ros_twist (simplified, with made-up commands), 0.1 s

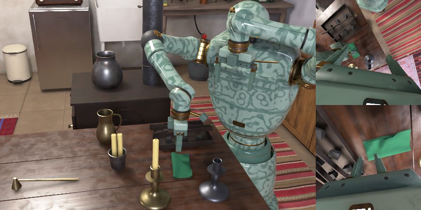R 567 -96 45, 5 1 -100, 84 54 5, 34. L 457 45 300, 0 0 -100, 0 100 0, 110. Camera 1513 427 776, -74 -49 -46, -56 83 2

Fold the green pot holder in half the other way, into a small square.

right_twist: {linear: {x: 0.001, y: -0.008, z: -0.101}, angular: {x: 0.00, y: 0.00, z: 0.00}}
right_gripper: {position: 0.034}
left_twist: {linear: {x: 0.000, y: 0.000, z: 0.000}, angular: {x: 0.00, y: 0.00, z: 0.00}}
left_gripper: {position: 0.110}
